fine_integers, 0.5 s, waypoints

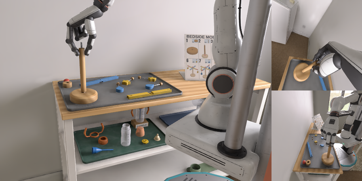R 605 273 229, -1 1 -100, 73 68 0, 14, tips 21 47 176, 33 84 178, 8 82 177, -14 60 80, -31 60 72. Camera -208 819 431, 62 -69 -36, -73 -68 4
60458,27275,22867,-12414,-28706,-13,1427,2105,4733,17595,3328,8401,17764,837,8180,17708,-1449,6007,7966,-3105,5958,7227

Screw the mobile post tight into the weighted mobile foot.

60439,27303,22748,-19841,-24313,-22,39,2266,6101,17214,3232,7870,17608,884,7544,17472,-1487,6101,7901,-3044,5950,7208
